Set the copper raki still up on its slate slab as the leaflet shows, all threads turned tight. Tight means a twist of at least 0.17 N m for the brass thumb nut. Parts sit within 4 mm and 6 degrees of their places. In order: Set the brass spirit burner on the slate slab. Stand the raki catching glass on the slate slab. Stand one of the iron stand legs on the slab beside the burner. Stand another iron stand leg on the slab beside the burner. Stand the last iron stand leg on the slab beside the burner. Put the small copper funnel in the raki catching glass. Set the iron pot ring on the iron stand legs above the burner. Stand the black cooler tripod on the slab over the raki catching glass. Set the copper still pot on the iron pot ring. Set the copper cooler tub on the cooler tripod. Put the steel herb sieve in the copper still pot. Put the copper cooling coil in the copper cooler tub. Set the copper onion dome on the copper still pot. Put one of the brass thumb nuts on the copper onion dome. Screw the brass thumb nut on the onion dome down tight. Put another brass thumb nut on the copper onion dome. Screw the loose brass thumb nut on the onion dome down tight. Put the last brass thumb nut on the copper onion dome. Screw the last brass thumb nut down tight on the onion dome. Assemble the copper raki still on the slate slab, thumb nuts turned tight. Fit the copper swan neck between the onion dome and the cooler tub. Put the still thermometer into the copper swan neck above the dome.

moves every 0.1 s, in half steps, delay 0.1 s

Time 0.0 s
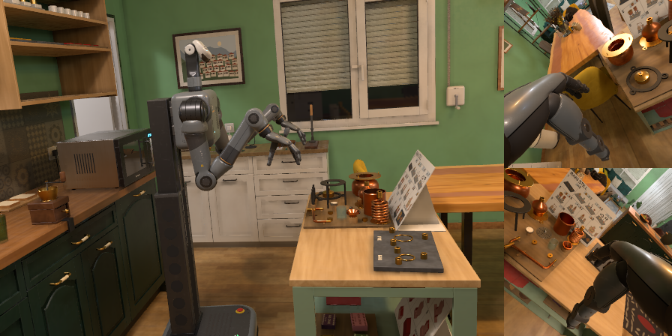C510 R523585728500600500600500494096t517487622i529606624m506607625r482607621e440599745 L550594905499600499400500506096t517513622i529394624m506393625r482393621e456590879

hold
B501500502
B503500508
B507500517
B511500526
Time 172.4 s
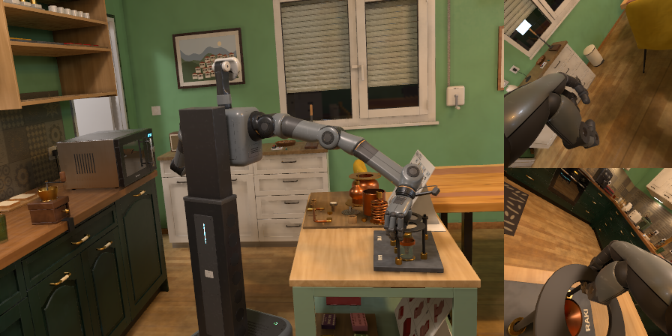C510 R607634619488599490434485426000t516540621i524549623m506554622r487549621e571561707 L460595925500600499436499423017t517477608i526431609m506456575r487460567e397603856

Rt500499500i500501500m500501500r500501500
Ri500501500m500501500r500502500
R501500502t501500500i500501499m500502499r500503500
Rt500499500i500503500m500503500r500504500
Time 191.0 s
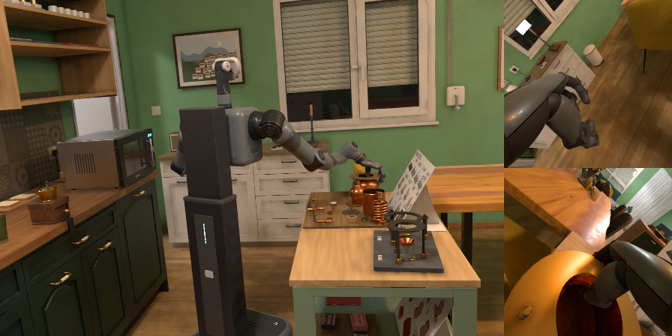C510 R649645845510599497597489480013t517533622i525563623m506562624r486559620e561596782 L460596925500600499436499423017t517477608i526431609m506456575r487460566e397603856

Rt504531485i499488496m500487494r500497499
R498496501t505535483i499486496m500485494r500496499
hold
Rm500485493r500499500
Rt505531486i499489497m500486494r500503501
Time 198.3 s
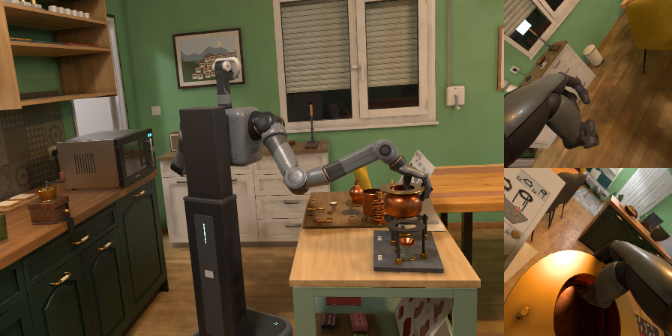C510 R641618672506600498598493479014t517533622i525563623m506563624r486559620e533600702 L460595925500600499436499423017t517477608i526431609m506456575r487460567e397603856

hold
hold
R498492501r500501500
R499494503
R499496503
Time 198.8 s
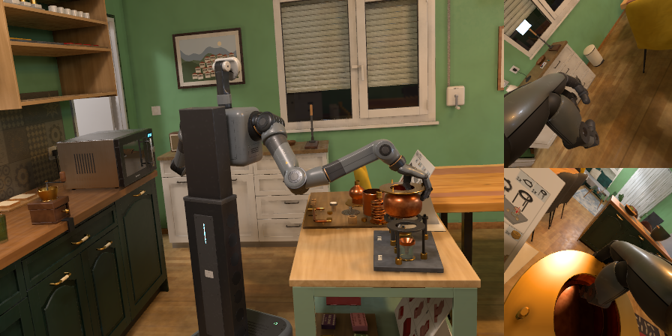C510 R641618672506600498598493479014t517533622i525563623m506563624r486558620e533600702 L460595925500600499436499423017t517477608i526431609m506456575r487460567e397603856

R497498503501498504500
R497500503r500498499
R496502501
R498502501
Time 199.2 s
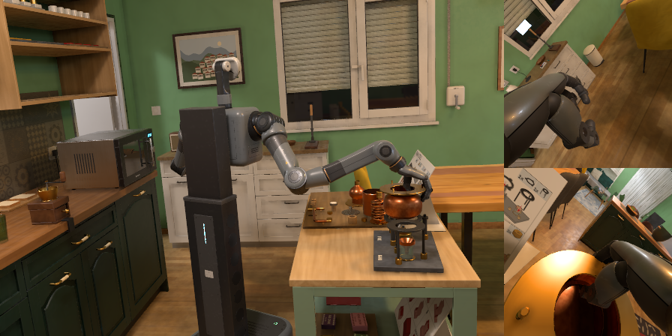C510 R641619673506600498598494480014t517533622i525563623m506563624r486559620e533600702 L460595925500600499436499423017t517477608i526431609m506456575r487460567e397603856

R498502501
R498502501
R496502501
R496500501
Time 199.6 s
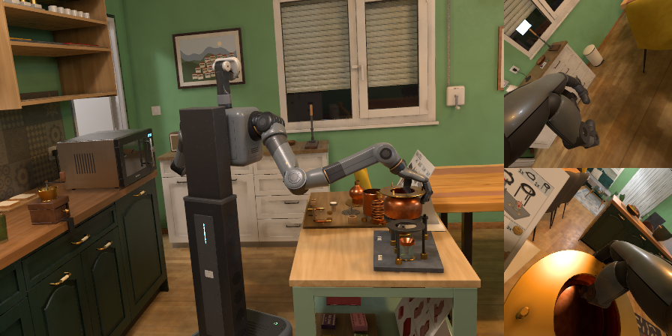C510 R641621672506600498598494480014t517533622i525563623m506563624r486557620e533600702 L460595925500600499436499423017t517477608i526431609m506456575r487460567e397603856

R496500501
R498502501
R499502503
R497502503
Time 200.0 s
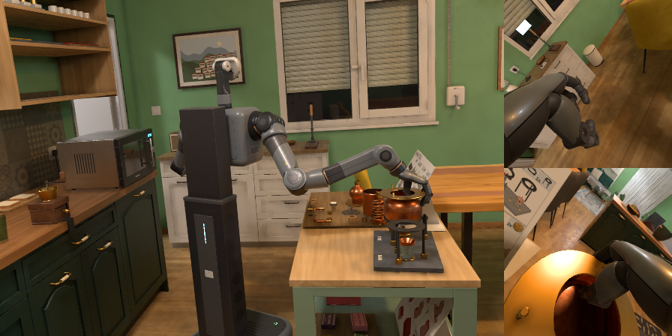C510 R641624672506600498598494480014t517533622i525563623m506563624r486557620e532601703 L460595925500600499436499423017t517477608i526431609m506456575r487460567e397603856

R496504501
R500492500
R500492500
hold
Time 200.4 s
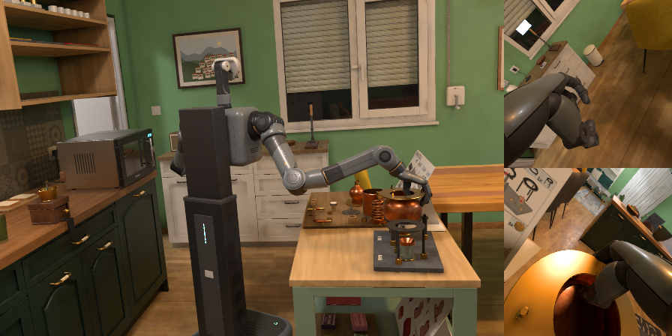C510 R641624673506600498598494480014t517533622i525562623m506563624r486557620e532601703 L460596925500600499436499423017t517477608i526431609m506456575r487460567e397603855

hold
hold
hold
R498496501
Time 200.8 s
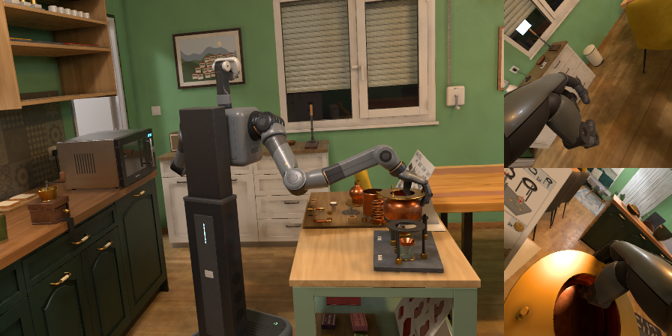C510 R641624673506600498598494480013t517533622i525562623m506563624r486557620e532601703 L460595925500600499436499423017t517477608i526431609m506456575r487460567e397603856

R498498501
R498500501
hold
hold
hold
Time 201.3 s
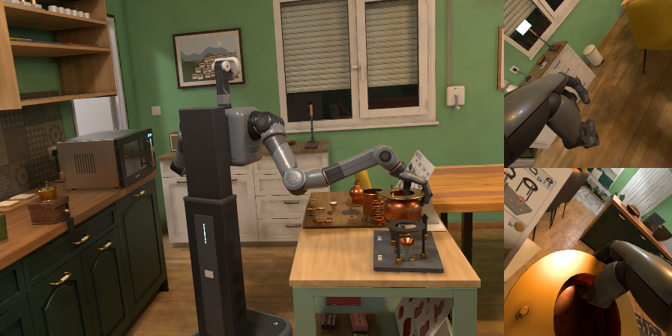C510 R641624673506600498598493480013t517533622i525562623m506563624r486557620e532601703 L460595925500600499436499423017t517477608i526431609m506456575r487460567e397603856

R500494500t504535483i500490498m500482491
hold
hold
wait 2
R498492501
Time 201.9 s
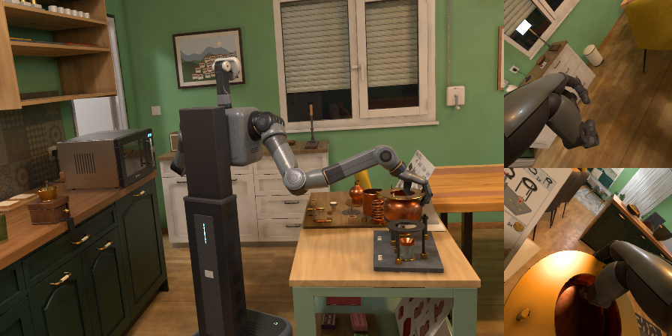C510 R641624673506600498598494480014t516533622i525563623m506563624r486557620e532601703 L460595925500600499436499423017t517477608i526431609m506456575r487460567e397603856

hold
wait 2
R498498501500500500500t504529487i500492498m500485493
R498502501t501512496i500497499m500494497
R498504501t500499500i500501500m500501500
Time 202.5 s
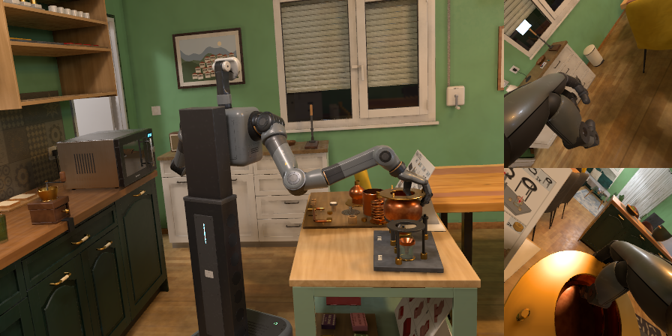C510 R641624672507600498598492480014t516533622i525563623m506563624r486557620e532601703 L460595925500600499436499423017t517477608i526431609m506456575r487460567e397603856

R498504501t500499500i500501500r500502500
Rt500499500i500502500m500502500r500503500
Rt500499499i500502500m500503500r500504500
Rt500494500i500505501m500507501r499507500
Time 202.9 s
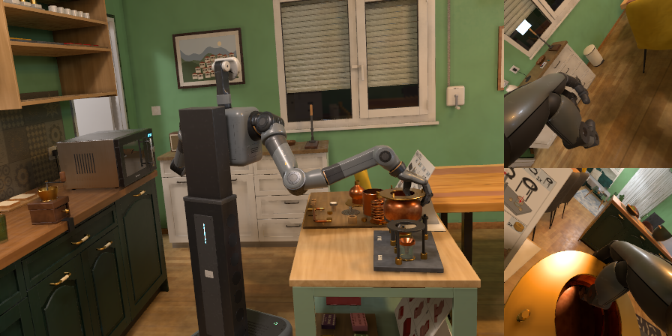C510 R641624673507600498598493480018t516530622i525565623m506565624r486559620e532601703 L460596925500600499436499423017t517477608i526431609m506456575r487460567e397603855

R498502501500500500500t500486501i501514502m500513501r499512501
Rt501482501i502523501m500518500r499516502
R500500500t501483501i502526500m500516500r498520501
Ri501512500m500509500
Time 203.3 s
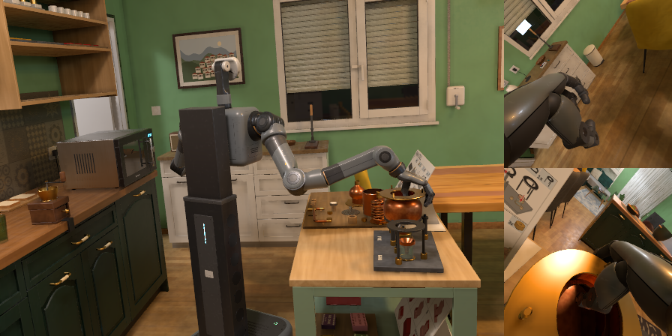C510 R641624673506600498598493480049t517516623i527583625m506580624r485574621e532601703 L460596925500600499436499423017t517477608i526431609m506456575r487460567e397603855

Ri500499500r499509500
Ri499493500
hold
hold
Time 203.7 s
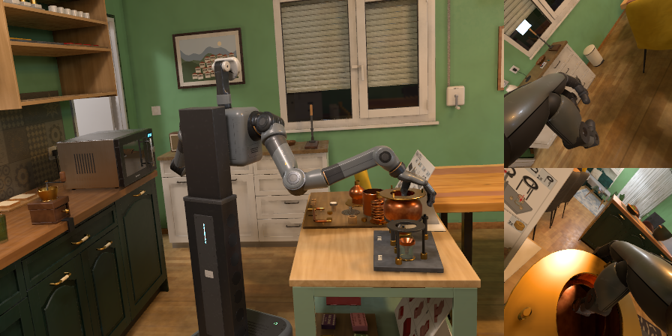C510 R641624673506600498598493480062t517508623i527587624m506586625r484586621e532601703 L460596925500600499436499423017t517477608i526431609m506456575r487460567e397603856

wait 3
R500496500
R500474500
R500446500
R500420500
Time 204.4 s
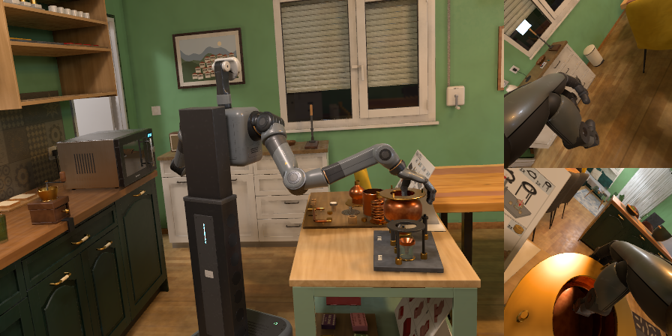C510 R641620673506600498598493480062t517508623i527586624m506586625r484586621e532601702 L460595925500600499436499423017t517477608i526431609m506456575r487460567e397603856

R498404501
R498412501
R500434500
R502464499
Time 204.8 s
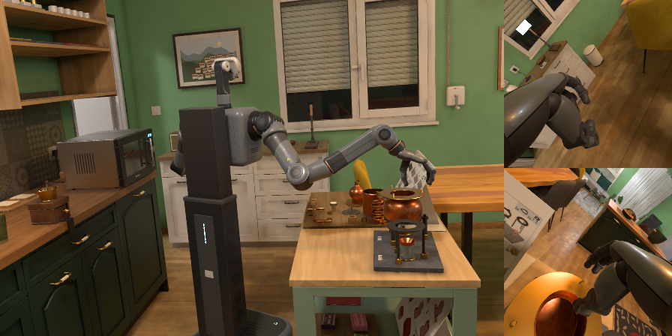C510 R641602673507600498598493480062t517508623i527586624m506586625r484586621e536595699 L460596925500600499436499423017t517477608i526431609m506456575r487460567e397603856

R502486499
hold
hold
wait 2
R500502500
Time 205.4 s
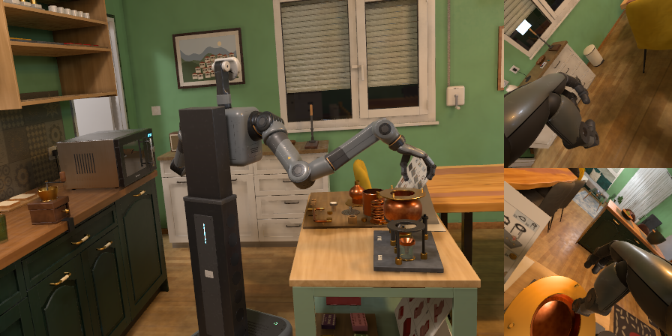C510 R641599673506600498598493480062t517508623i527586624m506586625r484586621e538593698 L460595925500600499436499423017t517477608i526431609m506456575r487460567e397603856

hold
R500502500
hold
hold
hold
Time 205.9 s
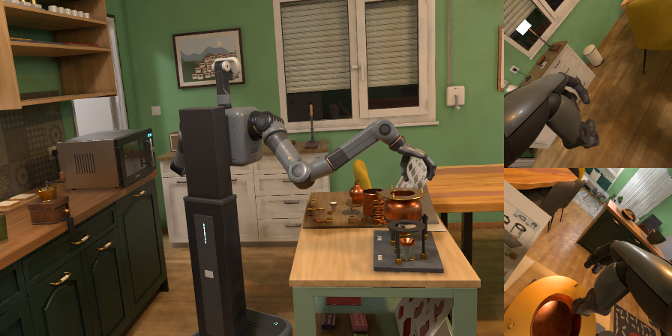C510 R641599673506600498598493480062t517508623i527586624m506586625r484586621e538594698 L460595925500600499436499423017t517477608i526431609m506456575r487460567e397603856

B496500491
B489500475
R498500494 L501498497 B481501455
R496500489 B475501441
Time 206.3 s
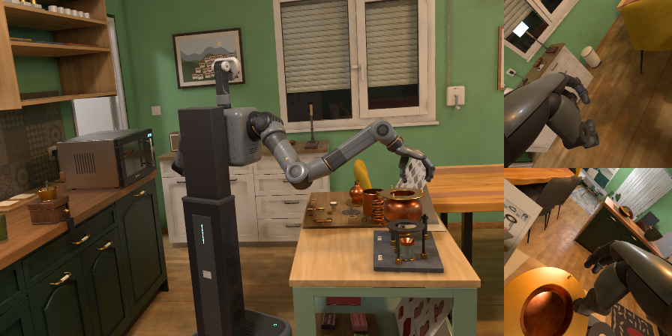C510 R636599663506600497597493476062t517508623i527586624m506586625r484586621e535594694 L465596923500600499433499426017t517477608i526431609m506456575r487460567e399603855

L499494492 B472502437
R497500497 L499498496 B473501442
B478501453
B486501469
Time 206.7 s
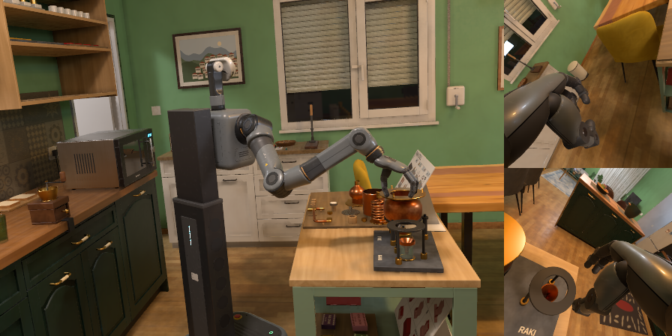C510 R606600622506600497591493459062t517508623i527586624m506586625r484586621e513593673 L486595909500600500421499439017t517477608i526431609m506456575r487460567e408603856

R505498507 L500504506 B494500486
R507500508 L500504506
R507500506
hold
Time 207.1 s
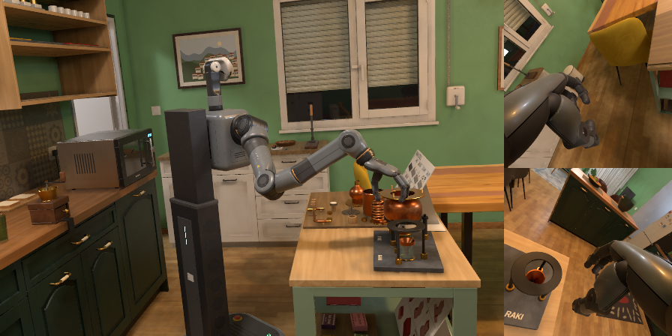C510 R599600616506600496589493455062t517508623i527586624m506586625r484586621e505594667 L490596906500600499418499442017t517477608i526431609m506456575r487460567e411603856

L497498499
hold
hold
hold
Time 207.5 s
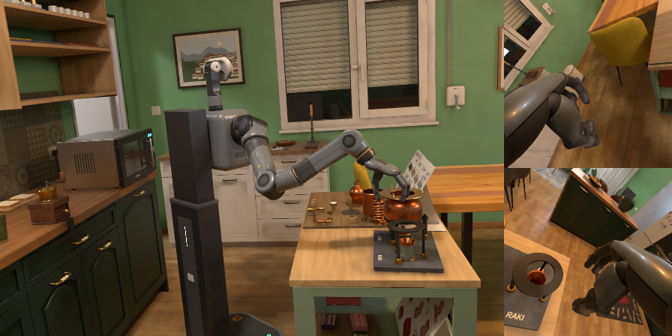C510 R599599616506600496589493455062t517508623i527586624m506586625r484586621e506593667 L489595906500600499418499442017t517477608i526431609m506456575r487460567e411603856

hold
hold
R502488512t500504500i500496500m500497500r500498500
R507478530501498502500t500509500i499490500m500492500r501492500
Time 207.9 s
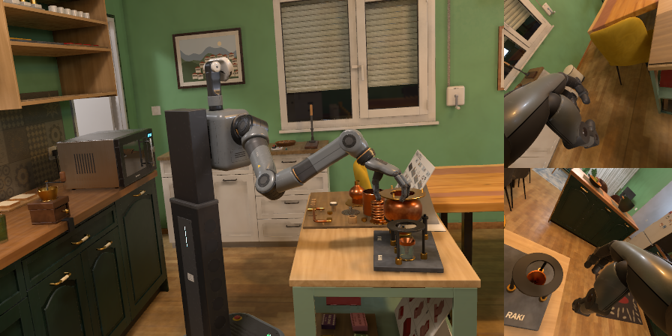C510 R599599616506600496589493455062t517508623i527586624m506586625r484586621e506593667 L489596906500600499418499442017t517477608i526431609m506456575r487460567e411603856

R516484560501496504500t500513500i499487500m500488500r501488500
R524498589501494504500t500502500i500496500m500495500r501494500
R527506603501494504500t500510499i500495500m500498499r500495500
R527510607502494506500t500499500i500499500m500498500
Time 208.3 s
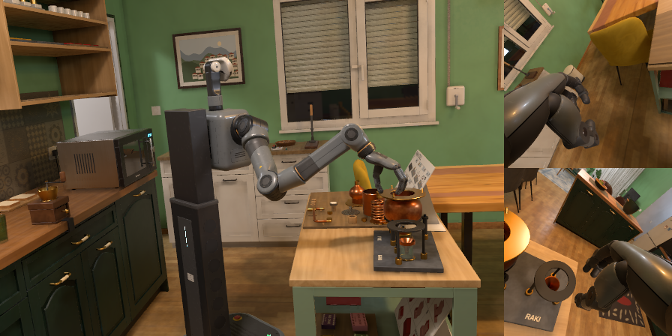C510 R603597631504600497591496458043t517517623i526576624m506577625r485576621e507595668 L489595906500600499418499442017t517477608i526431609m506456575r487460567e411603856

R527510607504496505500t500503500i500496500m500495500r500496500
R528510607504496505500t500501500
R528510607504494505500t501512498i499494499m500498499
R527510607501494504500t502527493i499485497m500494498
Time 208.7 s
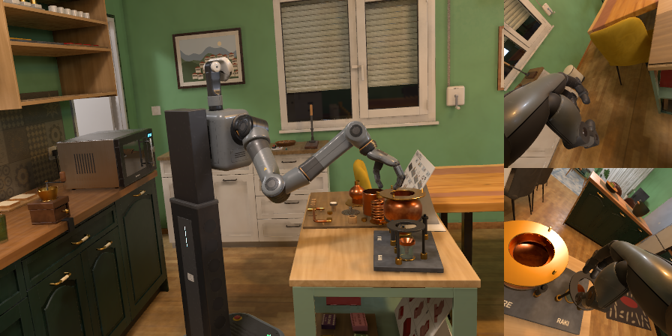C510 R609599654500600499592500461036t517520623i526572624m506573624r485573621e511599673 L489595906500600499418499442017t517477608i526431609m506456575r487460567e411603856

R527510607501494504500t500501500i500499500m500499500
R527510607504494505500t499491502i500505501m500501501
R528510607504496505500e537500519
R528510607501496504500
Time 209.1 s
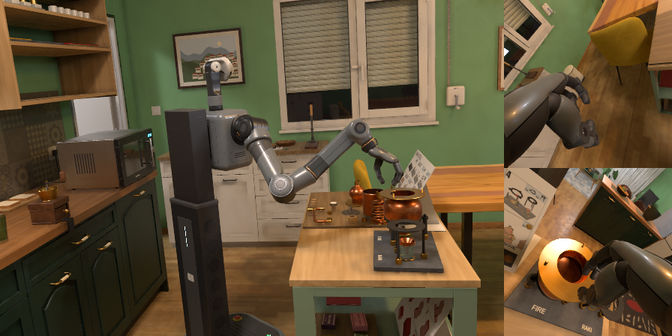C510 R614601674497600500593503464024t517529622i525568624m506571624r485572621e517601677 L489595906500600499418499442017t517477608i526431609m506456575r487460566e411603856

R528508605501494504500
R527510607504494505500
R527510607504494505500
R528510607501494504500
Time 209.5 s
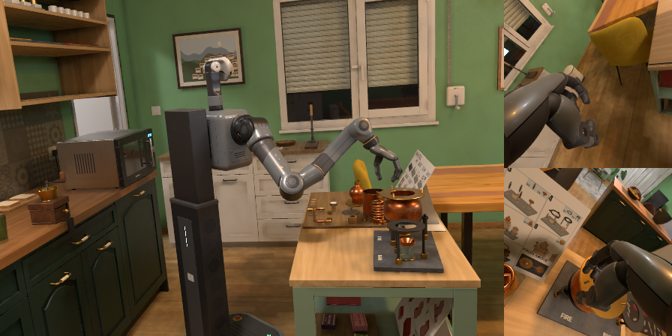C510 R621604700493600501595507468034t517522623i526572624m506572625r485572621e526600683 L489595906500600499418499442017t517477608i526431609m506456575r487460567e411603856

R526508601501496504500
R523508592503496503500
R517506568503496501500
R511504547
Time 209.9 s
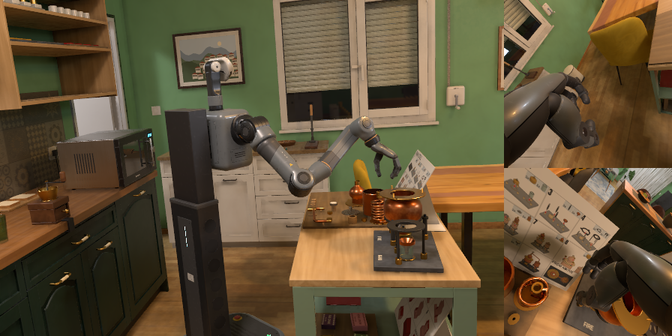C510 R626606721490600502595510472034t517522623i526572624m506572625r485572621e536600691 L489596906500600499418499442017t517477608i526431609m506456575r487460567e411603856

R511504543501498502500
R514508555501496504500
R519514576501496504500
R524522595501496504500
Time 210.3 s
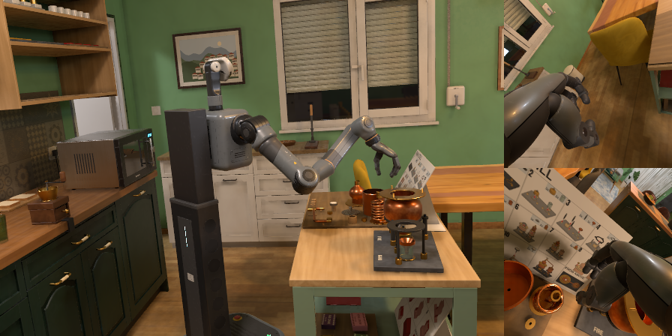C510 R629607732488599502596512474034t517522623i526572624m506572625r485572621e541599697 L489595906500600499418499442017t517477608i526431609m506456575r487460567e411603856

R527532603501494504500
R524544600504494505500 L498500501
R520562584504494505500e516498545
R517574564504494505500
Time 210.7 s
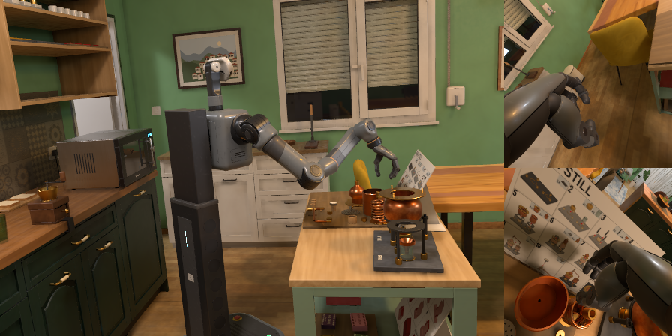C510 R634614751485599502596515477034t517522623i526572624m506572625r485572621e548598709 L489596906500600499418499442017t517477608i526431609m506456575r487460567e411603856

R510568534501494504500
R503550514 L502500499
R501528502
R500508500502500499500
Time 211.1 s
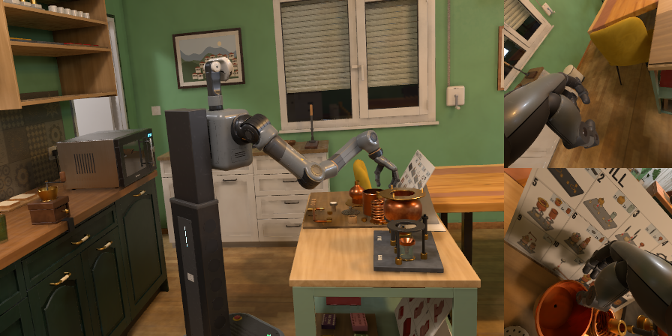C510 R636628760482598502596518481034t517522623i526572624m506572625r485572621e548599714 L489596906500600499418499442017t517477608i526431609m506456575r487460567e411603856

hold
hold
hold
R499524498
R499546498
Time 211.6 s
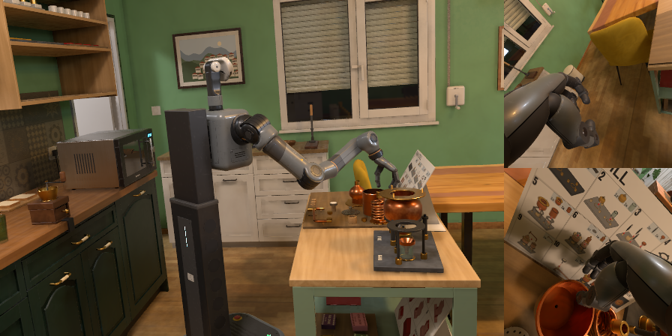C510 R636628760482598503596518481034t517522623i526572624m506572625r485572621e548599714 L489596906500600499418499442017t517477608i526431609m506456575r487460567e411603856

R500554500
R501548502
R498530501 L498500501
hold
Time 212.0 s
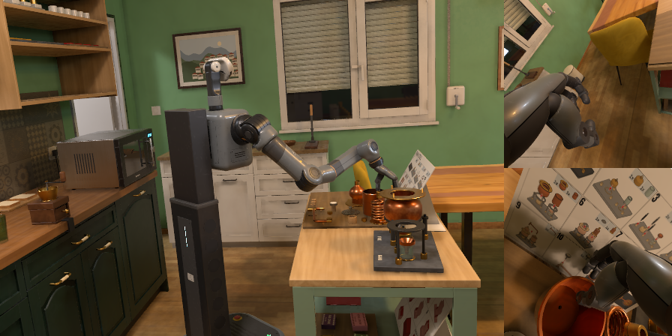C510 R636639760482598503596519481034t517522623i526572624m506572625r485572621e546601715 L489596906500600499418499442017t517477608i526431609m506456575r487460567e411603856

R500500500
hold
R501500497t500503500i500498500m500497500r500496500 L502500499
Rt500506500i500496500m500495500r501494500
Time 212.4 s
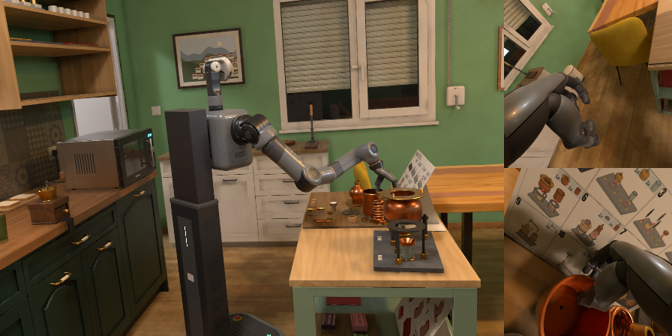C510 R636640760482598503596518481034t517522623i526572624m506572625r485572621e545602715 L489596906500600499418499442017t517477608i526431609m506456575r487460566e411603856

R500498500m500495500
Rt500504500i500496500m500495500r501494500
Rt500503500i500496500m500495500r501494500
Rt500503500i500496500m500495500r501494500
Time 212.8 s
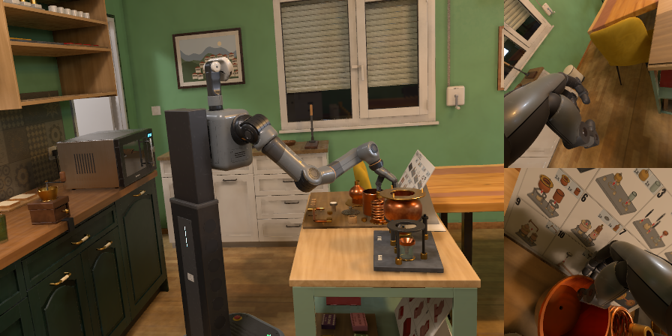C510 R636640760482598503596518481024t517527623i525568624m506567625r486566621e545601715 L489596906500600499418499442017t517477608i526431609m506456575r487460567e411603856

Rt500503500i500496500m500495500r501494500
Rt500504500i500496500m500495500r501494499
Rt500504500i500496500m500495500r501494499
Rt500504500i500496500m500495500r501494500
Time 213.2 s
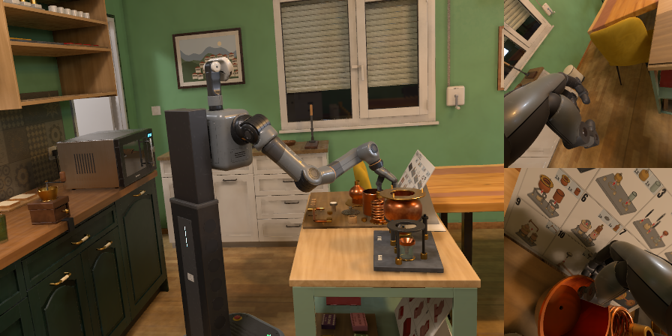C510 R636640760482598503596518481014t517531623i525563625m506560625r487557621e545601715 L489596906500600499418499442017t517477608i526431609m506456575r487460567e411603856

Rt500504500i500496500m500495500
Rt500504500i500495500m500495500r500497500
Rt500504500i500495500m500495500
Rt500505500i500495500m500500499
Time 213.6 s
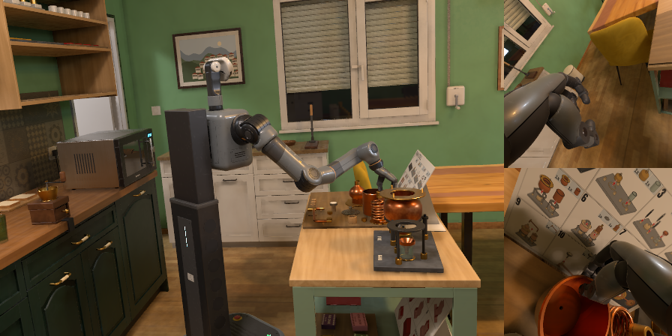C510 R636640760482598503596518481004t517536624i524558625m506555625r487552621e545601715 L489596906500600499418499442017t517477608i526431609m506456575r487460567e411603856

Rt500505500i500495500
Rt501507498i500497499m500496499r500497500
Rt503522490i499488494m500491497
Rt505535480i498481489m500487494r500497500
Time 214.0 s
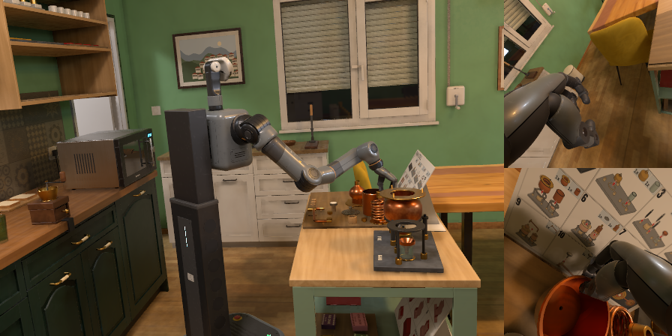C510 R636640760482598503596518481000t517538624i524554625m506554625r487551621e545601715 L489596906500600499418499442017t517477608i526431609m506456575r487460567e411603856

Rt504528486i499485493m500490495
Rt504528487i499485493m500489495r500498500
hold
hold
